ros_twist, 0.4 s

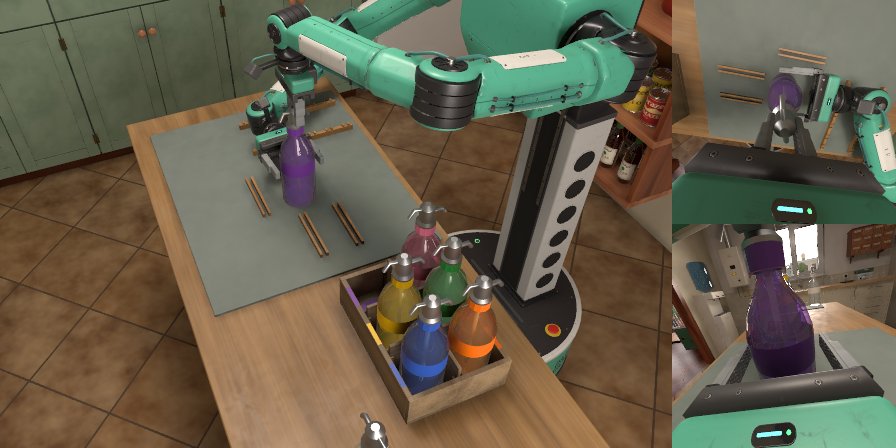R 603 -77 110, -6 100 0, 100 6 2, 100. L 597 -81 243, 1 0 -100, -3 -100 0, 27. Base. Camera 979 984 1055, -28 -64 -71, -91 42 -2

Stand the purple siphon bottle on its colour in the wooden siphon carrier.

right_twist: {linear: {x: 0.004, y: -0.065, z: 0.015}, angular: {x: 0.00, y: 0.00, z: 0.00}}
right_gripper: {position: 0.100}
left_twist: {linear: {x: 0.000, y: 0.018, z: 0.077}, angular: {x: 0.00, y: 0.00, z: 0.00}}
left_gripper: {position: 0.000}
cmd_vel: {linear: {x: 0.000, y: 0.000}, angular: {z: 0.000}}
